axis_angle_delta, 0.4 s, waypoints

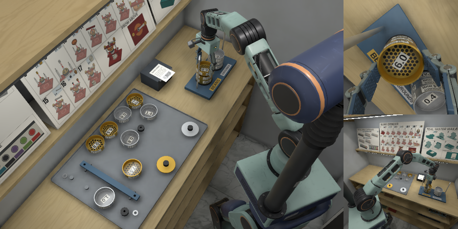R 655 12 112, -1 0 -100, 96 28 -1, 79. Base. Camera -323 571 1252, 55 -22 -81, -37 -93 0

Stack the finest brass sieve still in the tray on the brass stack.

position: -0.1 0.0 -0.7; rotation: 0.93 -0.37 0.01 0.5; gripper: 9.1
base: 0.0 0.0 0.0
